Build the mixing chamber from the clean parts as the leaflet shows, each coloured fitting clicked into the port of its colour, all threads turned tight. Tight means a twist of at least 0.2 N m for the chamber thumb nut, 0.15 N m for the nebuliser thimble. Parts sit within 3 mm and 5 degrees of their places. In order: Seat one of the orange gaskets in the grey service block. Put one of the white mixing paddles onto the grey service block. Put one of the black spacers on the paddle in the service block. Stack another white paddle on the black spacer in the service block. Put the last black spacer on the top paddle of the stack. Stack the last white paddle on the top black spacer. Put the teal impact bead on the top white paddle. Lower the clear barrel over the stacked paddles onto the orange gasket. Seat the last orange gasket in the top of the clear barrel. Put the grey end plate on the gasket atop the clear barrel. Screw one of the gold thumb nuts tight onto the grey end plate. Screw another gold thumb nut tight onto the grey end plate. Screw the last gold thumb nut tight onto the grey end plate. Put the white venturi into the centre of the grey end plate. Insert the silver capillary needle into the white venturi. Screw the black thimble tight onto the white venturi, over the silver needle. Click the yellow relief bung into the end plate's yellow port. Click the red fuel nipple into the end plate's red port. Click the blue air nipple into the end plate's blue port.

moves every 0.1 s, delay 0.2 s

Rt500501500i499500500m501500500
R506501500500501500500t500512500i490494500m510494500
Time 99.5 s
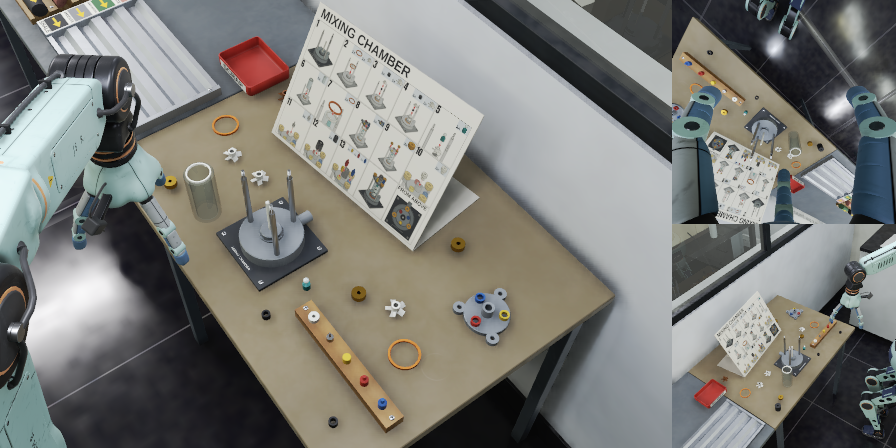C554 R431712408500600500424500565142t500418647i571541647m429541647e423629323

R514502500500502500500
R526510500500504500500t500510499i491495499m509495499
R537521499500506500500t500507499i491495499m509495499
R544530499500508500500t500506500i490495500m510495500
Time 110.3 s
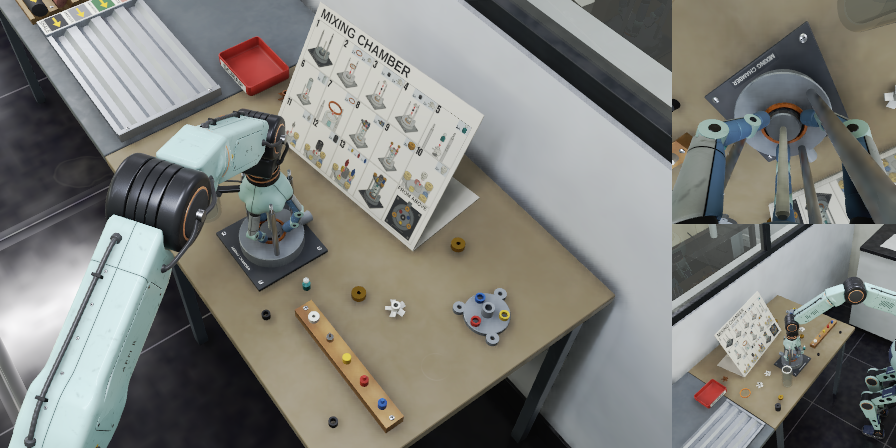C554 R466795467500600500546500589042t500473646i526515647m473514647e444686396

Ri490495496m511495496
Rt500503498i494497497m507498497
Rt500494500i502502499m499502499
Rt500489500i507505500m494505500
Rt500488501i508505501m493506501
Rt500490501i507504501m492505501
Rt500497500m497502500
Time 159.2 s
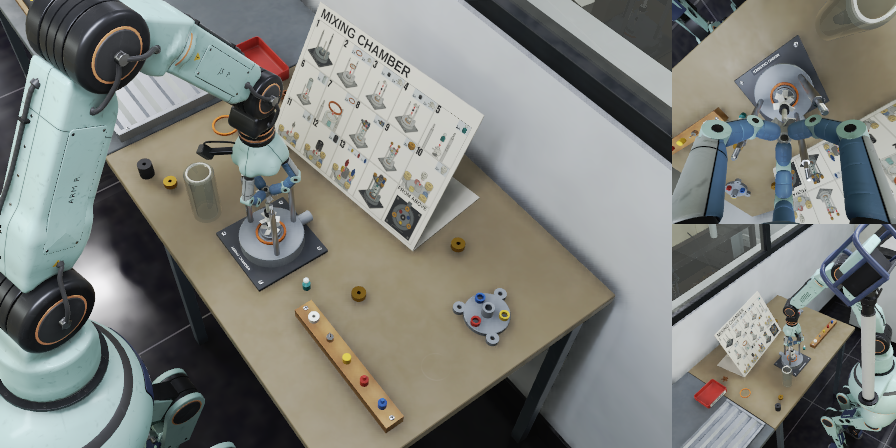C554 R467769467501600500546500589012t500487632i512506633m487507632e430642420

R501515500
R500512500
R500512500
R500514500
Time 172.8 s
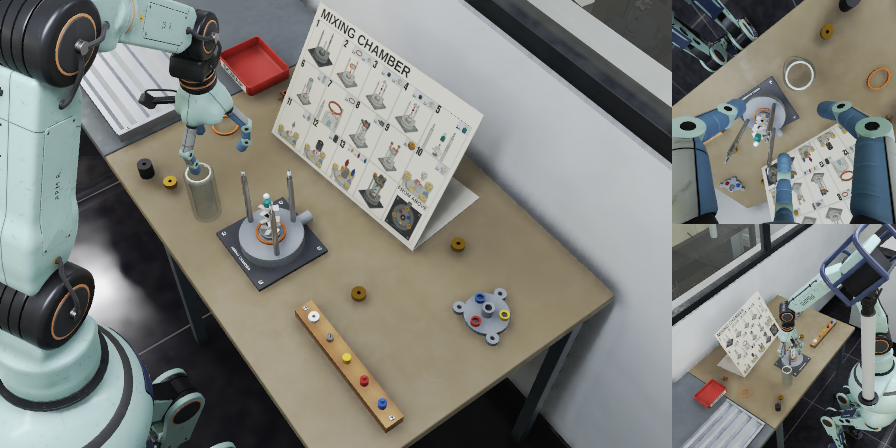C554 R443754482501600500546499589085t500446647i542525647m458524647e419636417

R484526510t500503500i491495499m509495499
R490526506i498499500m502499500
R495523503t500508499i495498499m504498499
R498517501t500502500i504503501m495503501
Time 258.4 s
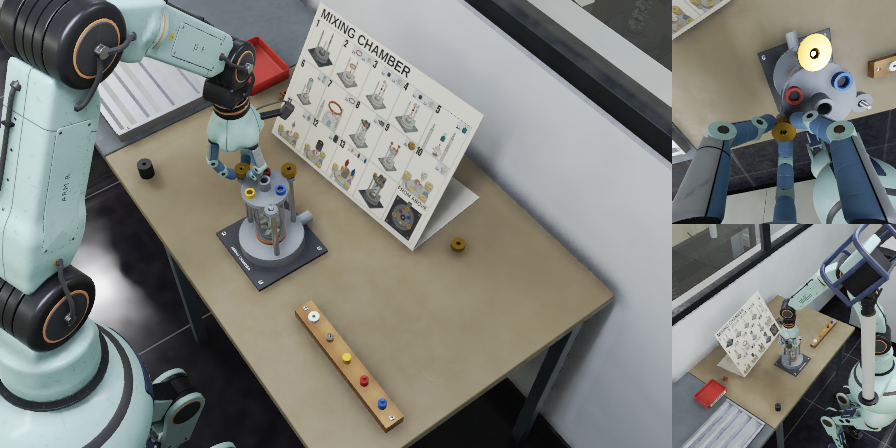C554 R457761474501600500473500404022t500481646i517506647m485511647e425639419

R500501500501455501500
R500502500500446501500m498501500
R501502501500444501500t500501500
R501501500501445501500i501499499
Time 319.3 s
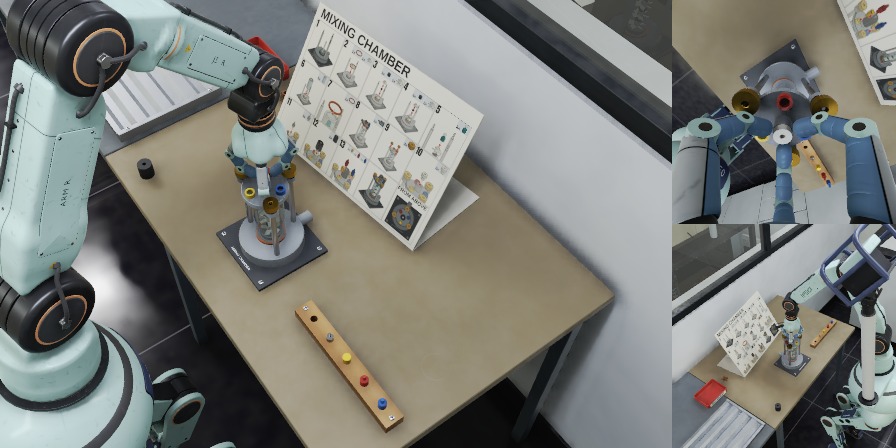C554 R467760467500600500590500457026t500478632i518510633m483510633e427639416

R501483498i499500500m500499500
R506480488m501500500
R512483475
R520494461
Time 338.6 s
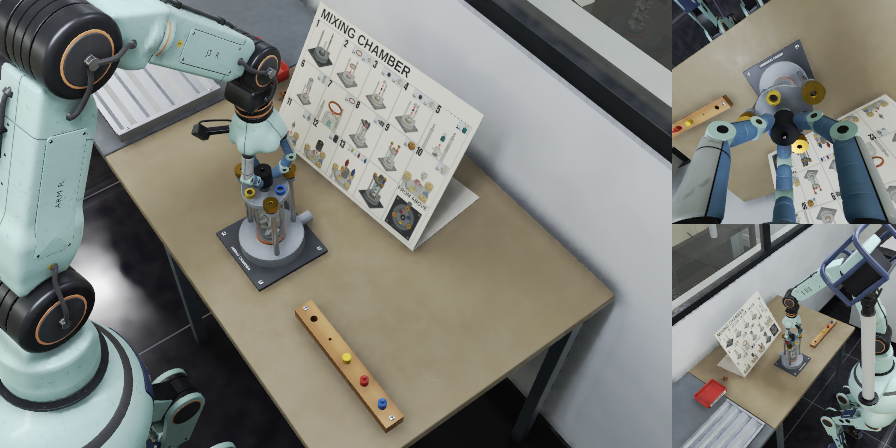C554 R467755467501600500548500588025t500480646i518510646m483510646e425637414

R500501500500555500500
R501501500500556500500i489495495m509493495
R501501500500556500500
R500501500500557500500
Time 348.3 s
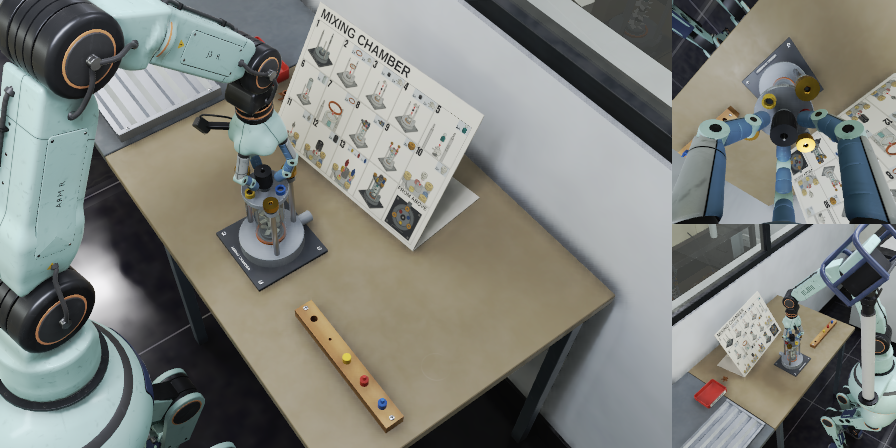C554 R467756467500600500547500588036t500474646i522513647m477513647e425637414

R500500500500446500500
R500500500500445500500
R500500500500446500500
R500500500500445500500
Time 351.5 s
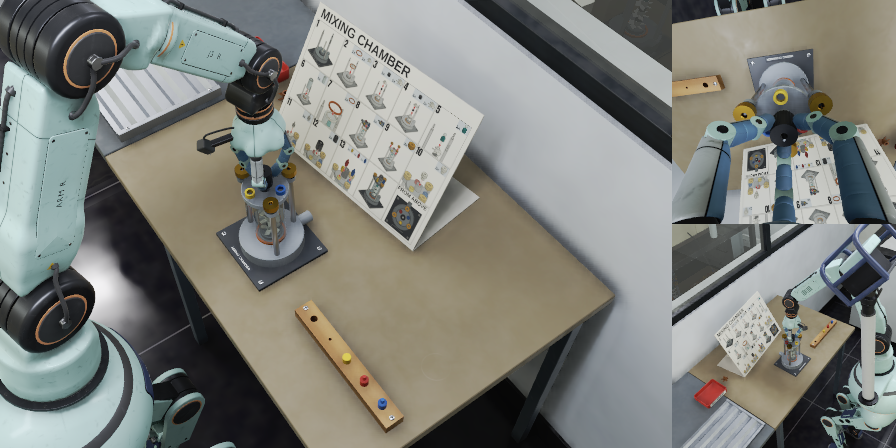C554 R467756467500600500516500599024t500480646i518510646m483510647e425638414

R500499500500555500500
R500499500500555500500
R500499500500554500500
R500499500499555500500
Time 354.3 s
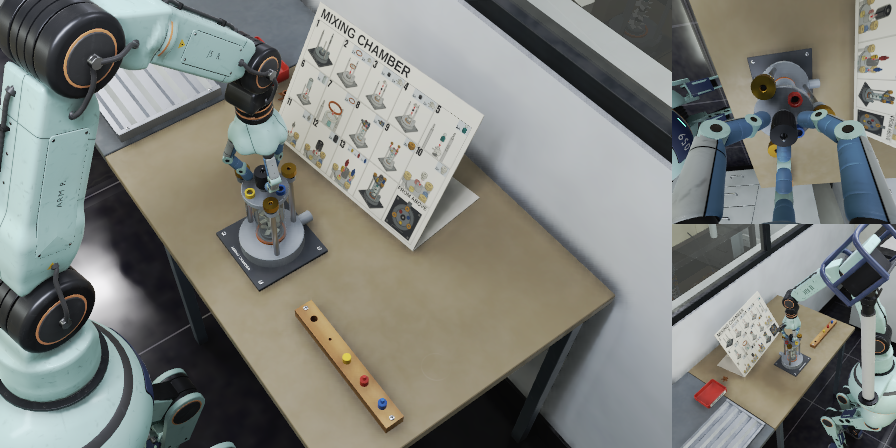C554 R467756467500600500600500505036t500474646i522513647m478513646e425638414

R500500500500445500500
R500500500500445500500
R500500500500445500500
R500500500500446500500
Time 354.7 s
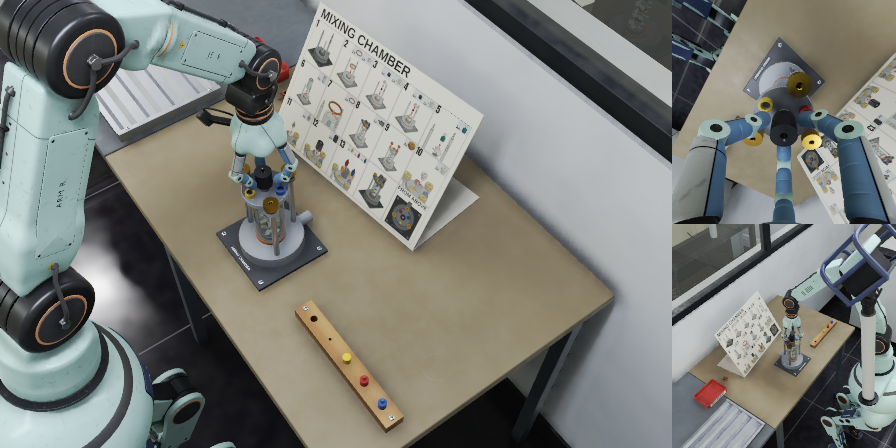C554 R467756467500600500564500577036t500474646i522513647m478513646e425638414

R500500500500450500500t500505500i495497500m504498500
R500500500500472500500
R500500500500494500500t500505500m504498500
Rt500505500m504498500
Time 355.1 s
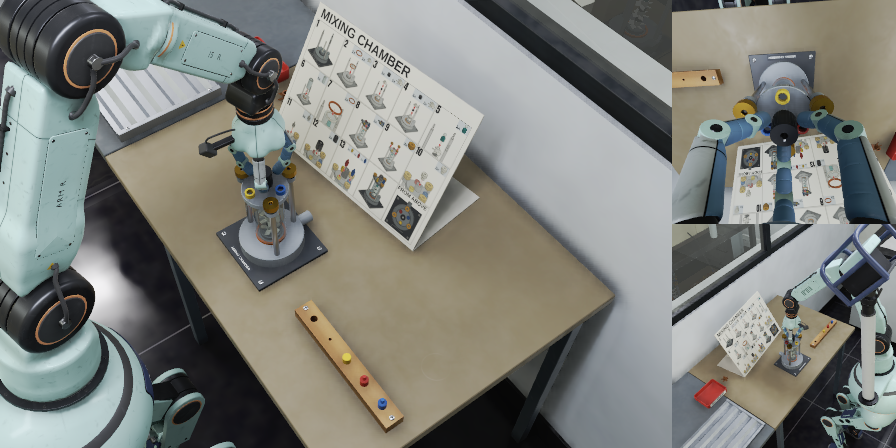C554 R467756467500600500489500599034t500475646i521513647m478513646e425638414

Rt500499500i499500499m504498500
R500500500t500501500i498499499m500499500
Rt500504498i494496497m504497498
R500500500500504500500t500509497i489493496m508495496
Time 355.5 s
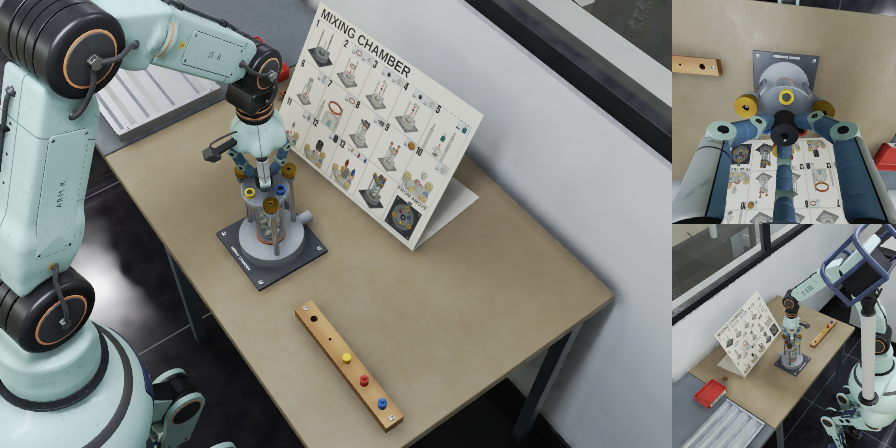C554 R467756467500600500484500599027t500478647i519511647m482511647e425638414

R500500500500522500500t500513494i484490492m514492492
R500500500499541500500t500516492i480489489m518489489
R500500500499549500500t500517492i479488488m519488489
R500499500500550500500t500518491i476487486m521487487
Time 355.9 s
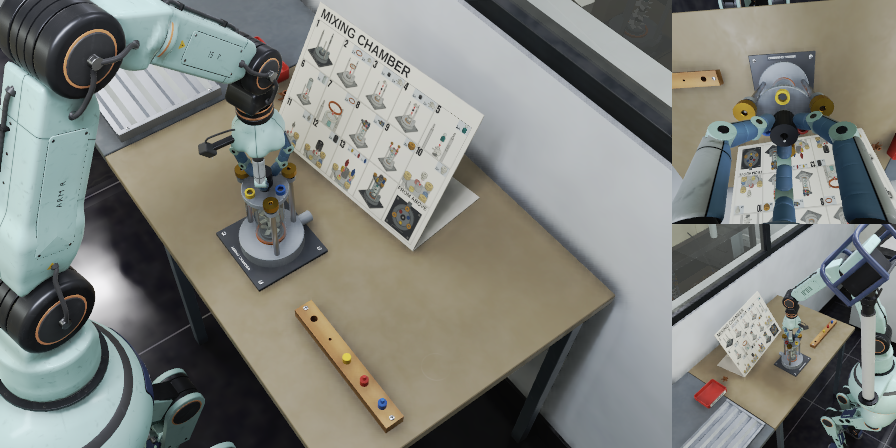C554 R467756467500600500507500600024t500480646i518510647m483510646e425638414

R500499500500551500500t500520490i474486484m524486485
R500499500500551500500t500521489i474485483m524486484
R500499500500552499500
R500499500500551499500
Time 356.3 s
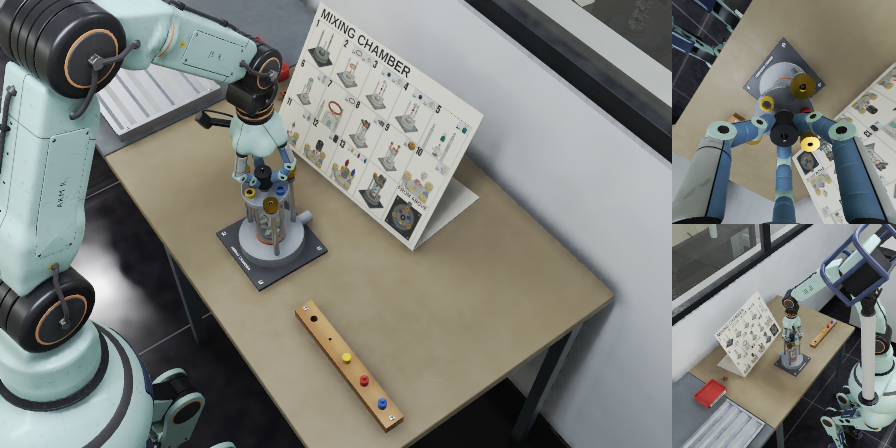C554 R467756467500600500574500567023t500481646i517510646m483510646e426638415

R500499500500550500500
R501499500500550500500
R500499500500551500500
R500499500500551500500
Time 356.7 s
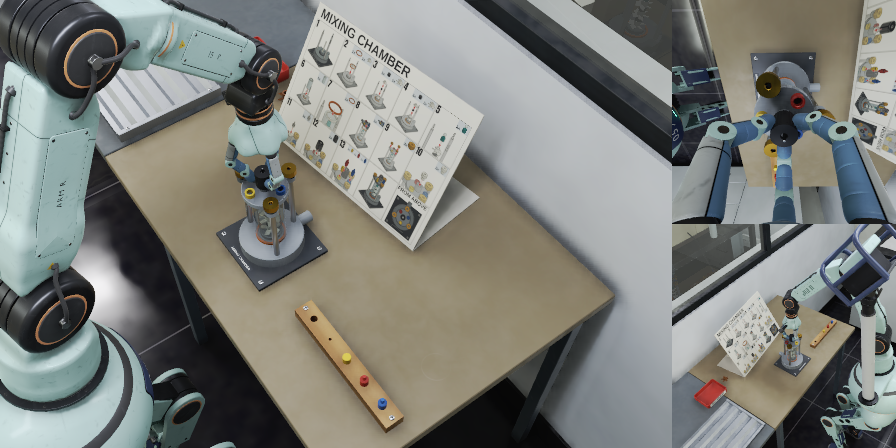C554 R467756467500600500600500497023t500481646i517509646m484510646e425638414

R501499500500552500500
R501499500500552500500i473487483m523484485
R501499501500552500500
R501499501499547500500i471490483m520482485
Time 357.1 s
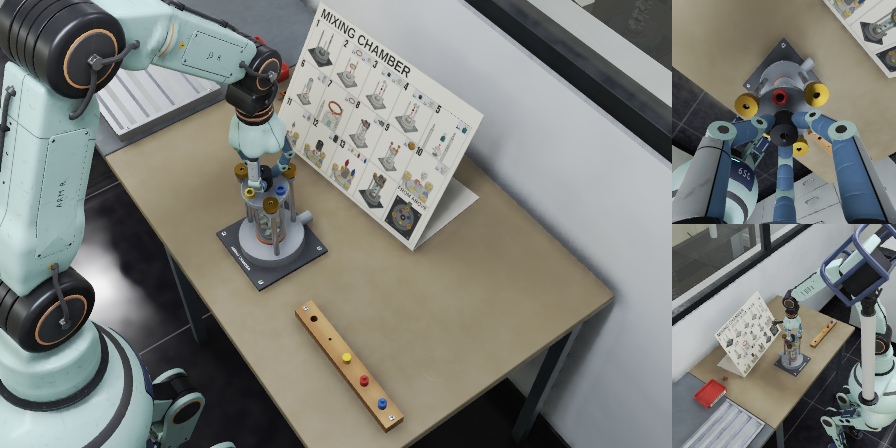C554 R467756467500600500569500428023t500480646i519507646m485511645e425638414

R502499501499530499500
R502499500500510499500i469493483m518479485
Ri469494483m518477484
R501499500500501500500
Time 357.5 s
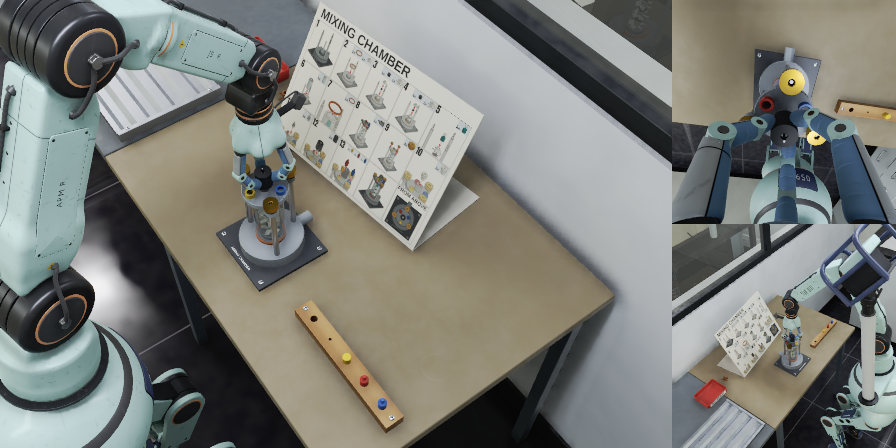C554 R467757467500600500522500402023t500481646i519505646m487514646e425638415

Ri469496483m517475484
hold
R500499500500501500500i469497484m517474484
R500499500500508500500
R500499500500514500500t501521489i469498483m517473483
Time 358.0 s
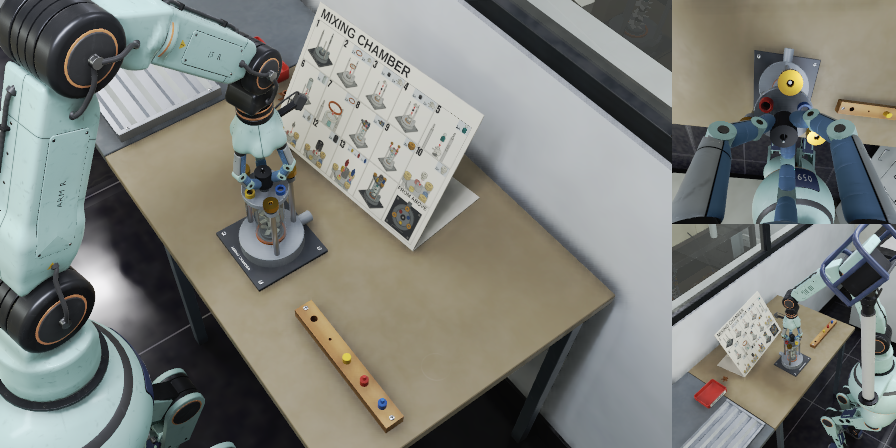C554 R467756467500600500521500402023t500481646i518505646m486514646e425638414

R500499500500511500500
Rt501521489i468500484m516471483
hold
Rt501521489i468501484m516470483
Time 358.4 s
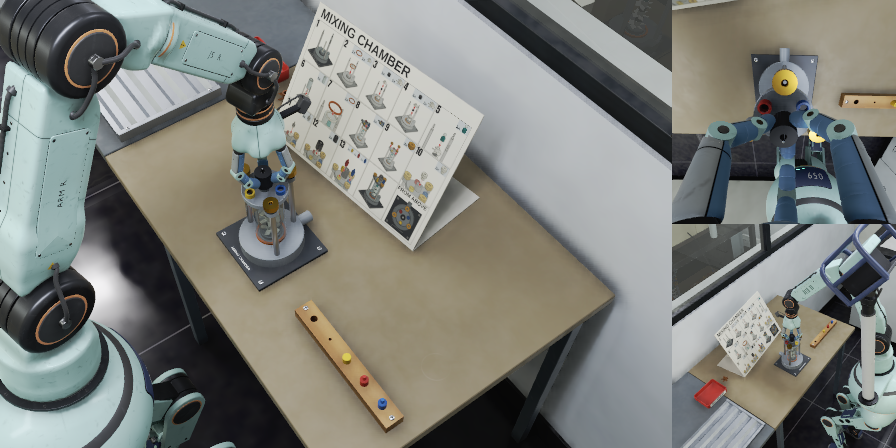C554 R467756467500600500509500400023t500481646i518505646m486514646e425638414

hold
Rt501521489i468502484m515469482
R500499500500498500500t501511495i484496493m512485492
R500499500500490500500t500499500i500499500m501500500
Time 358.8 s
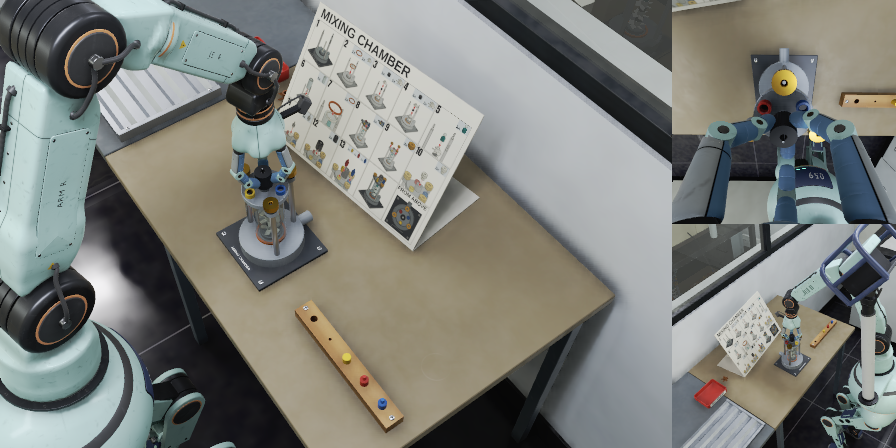C554 R467756467500600500509500400023t500481646i518505646m485514646e425638414

R499494500500489500500t500498500i502501500m499501500
R500486500t500496500i503502500m497502500
R501477498500499500500t500502499i498500499m501499499
R502471494
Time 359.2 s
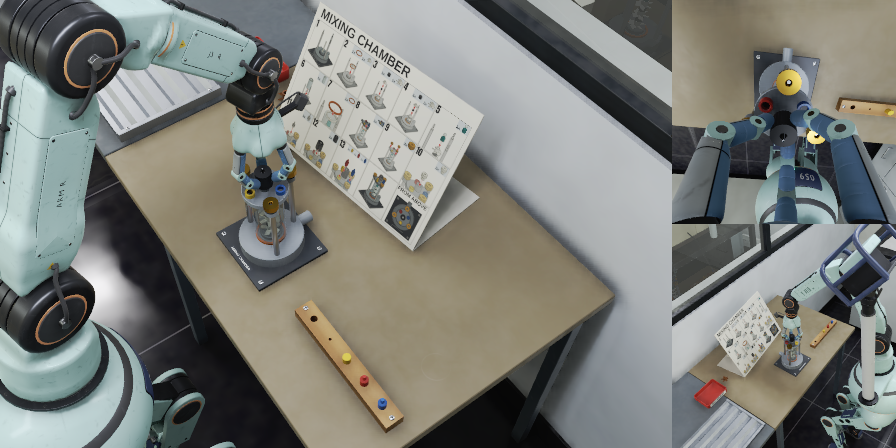C554 R467756467500600500520500402027t500478647i520506647m484515647e425637414

R508474484500501500500i493502498m502493498
R517482468500502500500t500508497i486497495m509489495
R524494455499502500500t500499501i500504501m497497501
R527504450499502500500
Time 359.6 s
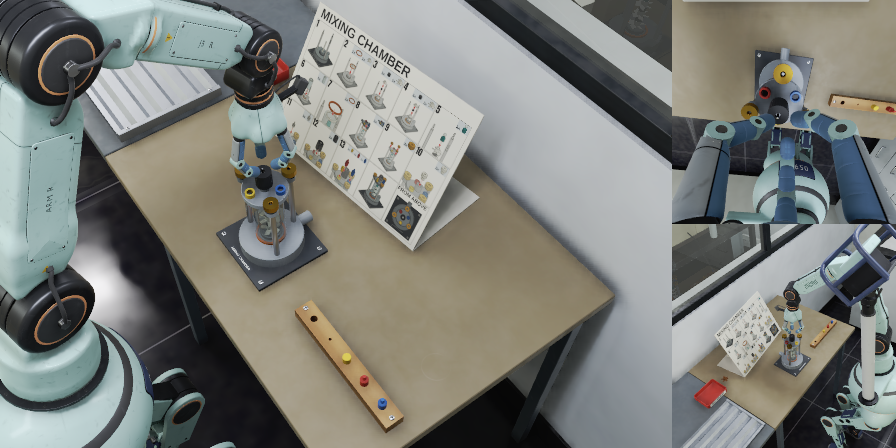C554 R469745464500600501521500402024t500480646i518507646m484513645e421634408

R527512449499502500500
R527518449500503500500
R526523450
R526528450499502499500
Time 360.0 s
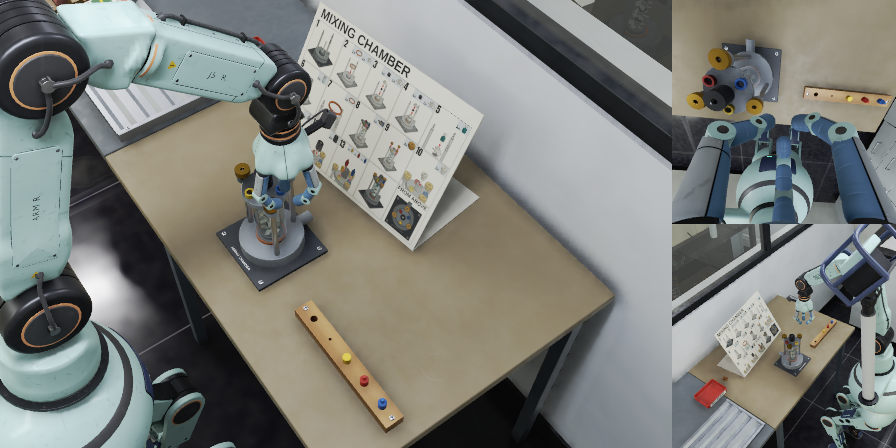C554 R480745443500600500517501402024t500480646i517510646m483510646e420633403

R525532453499503499500i501500500
R523535456499503499500
R521540460499502499500
R519545464499502499500
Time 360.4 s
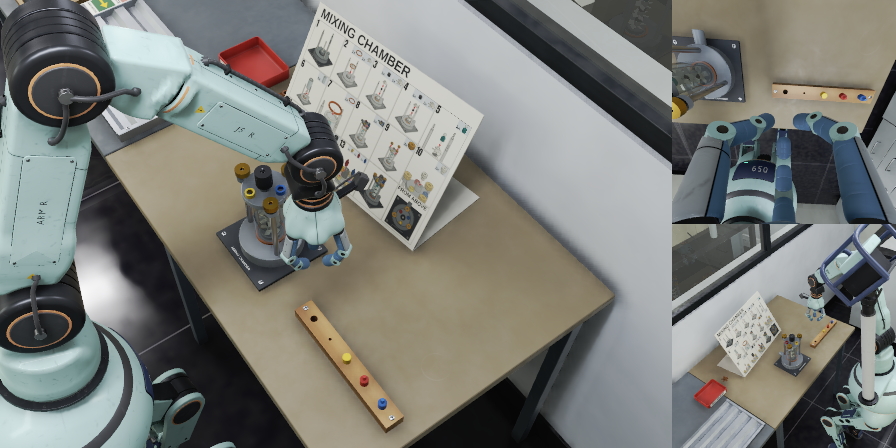C554 R491757421499600501513501401026t500479647i518510647m482510646e429636402

R517549469499503500500
R513550476
R508546485499501499500
R503538492499501499500
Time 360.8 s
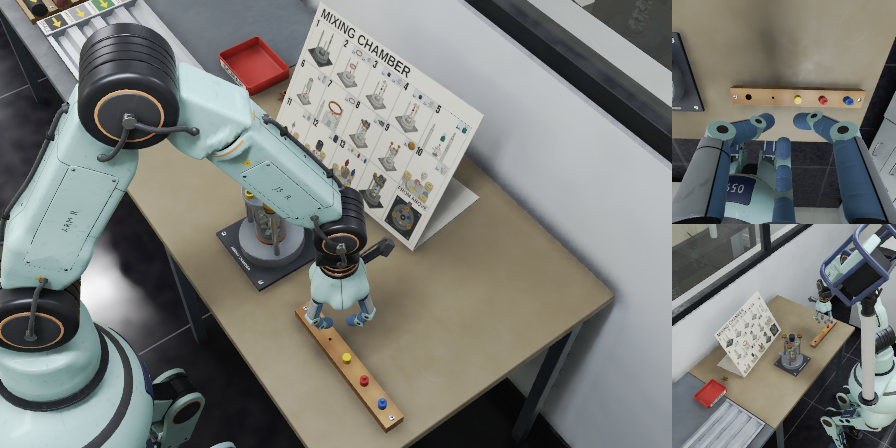C554 R500776405499600501510501400026t500479647i518510647m482510646e446644401

R501524497
hold
R500502500500500499500
hold
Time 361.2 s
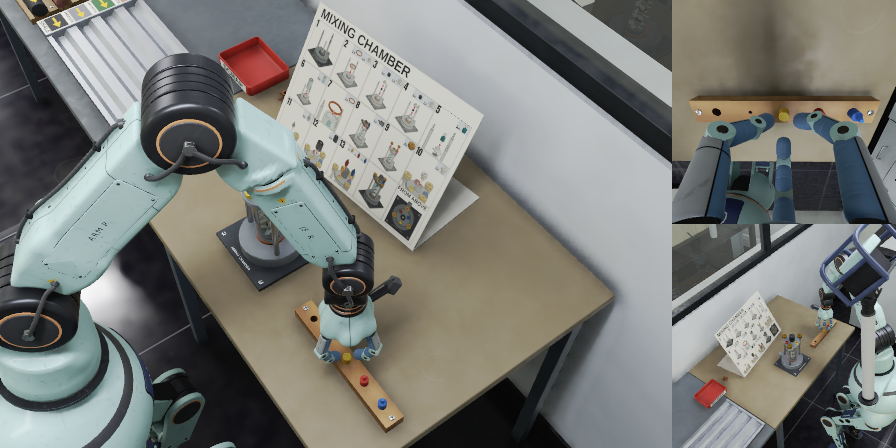C554 R502792401499600500508500400026t500479647i518510647m482510646e458653401

hold
R500507501
R500514501
R500515500
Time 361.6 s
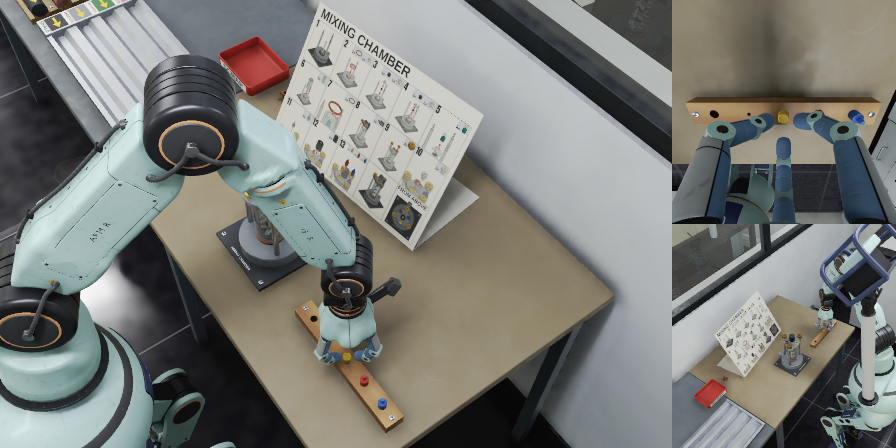C554 R502792401500600500508500400026t500479647i518510647m482510646e459654401

R500513500t500505500i496498500m504498500
R500508500
Rt500505500i496498500m504498500
R500501500t500505500i495498500m504498500
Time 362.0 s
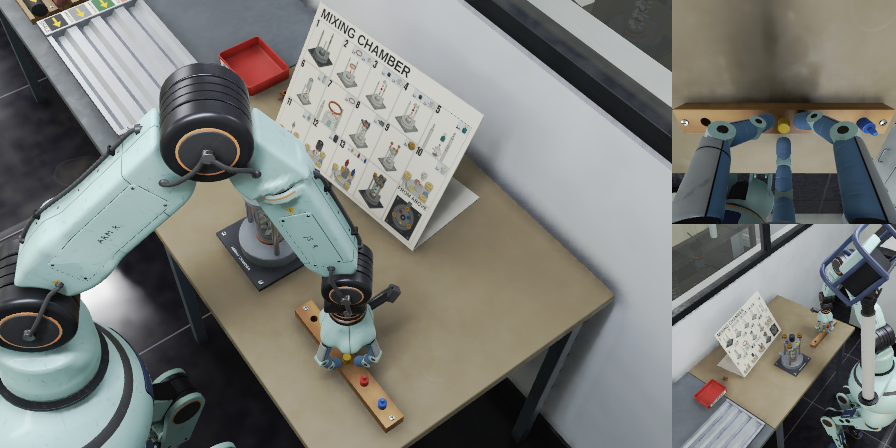C554 R502798401500600500508500400025t500480647i518510647m482510646e463657401

Rt500505500i496498500m504498500
R500500500t500505500i496497500m504498500
Rt500501499i498499499m502499499
Rt500504498i494496497m506497497
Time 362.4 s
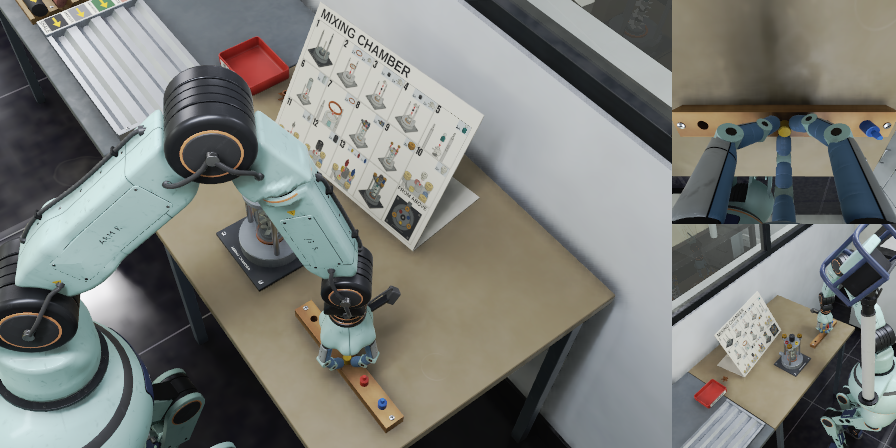C554 R502799401500600500508500400013t500487647i513508647m487508647e463658401

Rt500507496i490494494m510495494
Rt500509495i489494493m511494493
Rm510494494
R500499500t500508496
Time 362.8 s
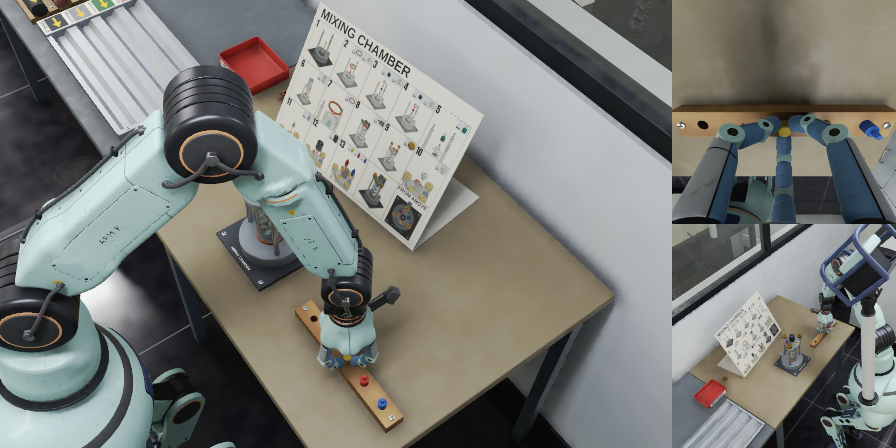C554 R502799401500600500508500400011t500488647i512507647m488507646e463658401

R500494500
R500489500
R499484501500497500500
R498478503500493500500
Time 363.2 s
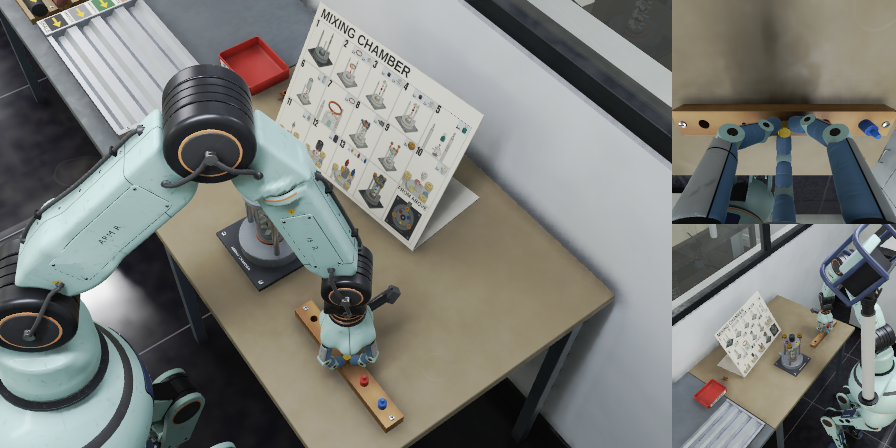C554 R502798401500600500508500400010t500488646i511507646m488507646e462657401

R494467510500483500500
R487457518500473500500
R480454529500465500500
R475454537500458501500
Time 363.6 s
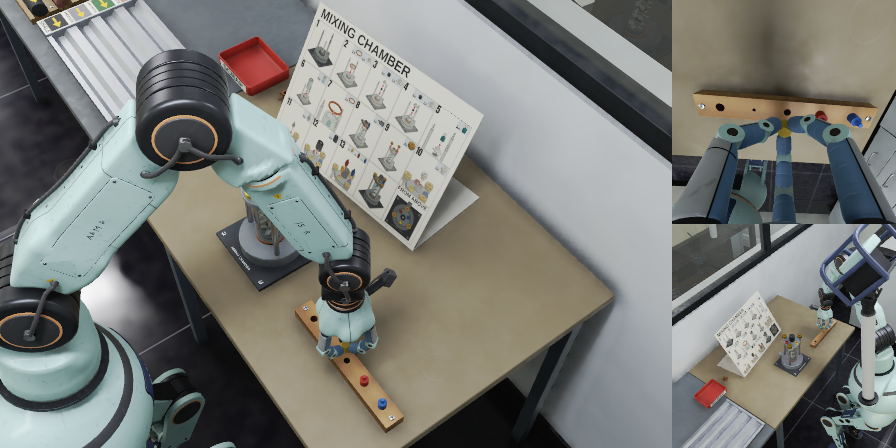C554 R501787403501600500521500402010t500488646i511507646m488507646e455650401

R472458543500454501500
R470463546500452501500
R468466548500451501500
R467469550500451501500
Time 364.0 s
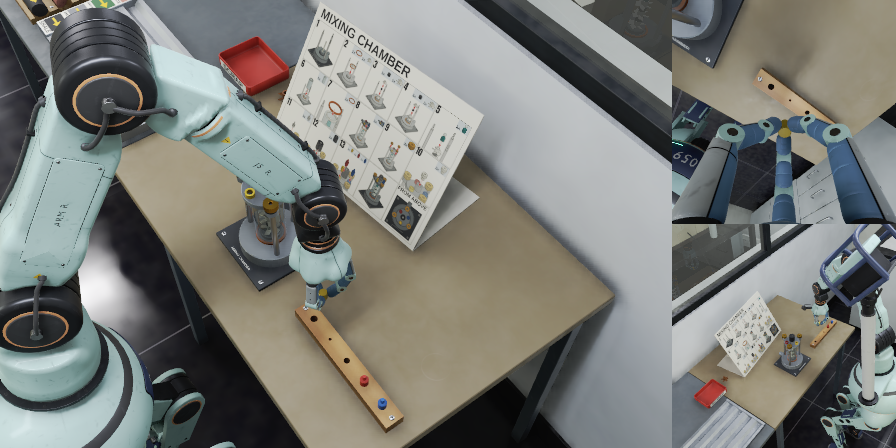C554 R491768418501600500573499431010t500488646i511507646m488507646e435639404

R467473551500452502500
R467477551500455502500
R466480553501457501500
R467486550501462501500
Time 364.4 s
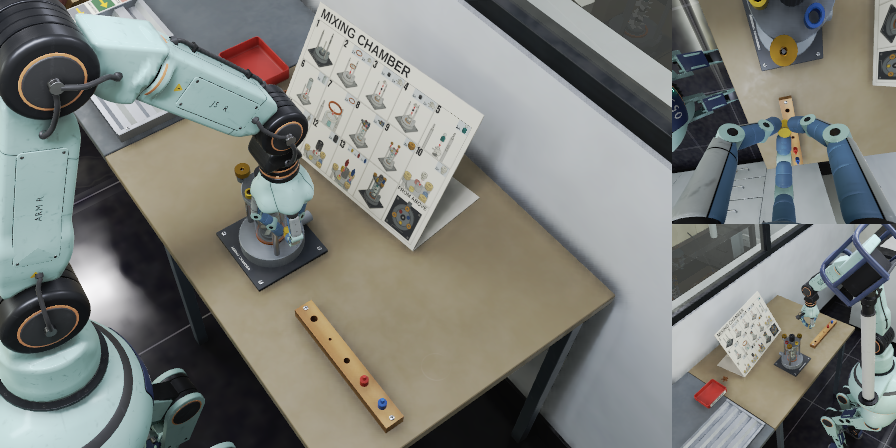C554 R477754439501600499600499497010t500488646i511507646m488507646e421634404

R474496539501472501500
R483505526501482502500
R492505514501491502500
hold
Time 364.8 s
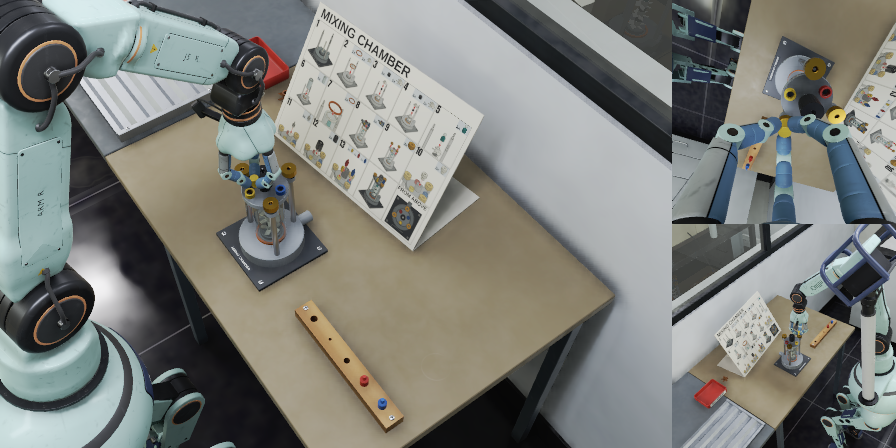C554 R463748459501600499587499550010t500488646i511507646m488507646e418633405

hold
hold
R499508499
R498516499
